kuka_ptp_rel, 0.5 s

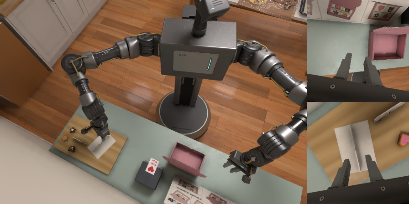R joints 105 60 -118 106 -69 -14 -12, 524 -476 90, 26 -17 -95, -56 -83 0, 34. L joints 106 38 -105 94 -62 15 -57, 600 221 183, 16 -33 -93, -46 -86 22, 28. Torso joints 754. Base. Camera 768 -51 1181, -42 -13 -90, -16 98 -7

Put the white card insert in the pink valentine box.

R: PTP_REL {A1 -5.59, A2 -1.45, A3 -0.30, A4 -3.54, A5 5.06, A6 -2.44, A7 -2.07}
L: PTP_REL {A1 0.03, A2 0.08, A3 0.02, A4 0.14, A5 -0.01, A6 -0.04, A7 0.06}
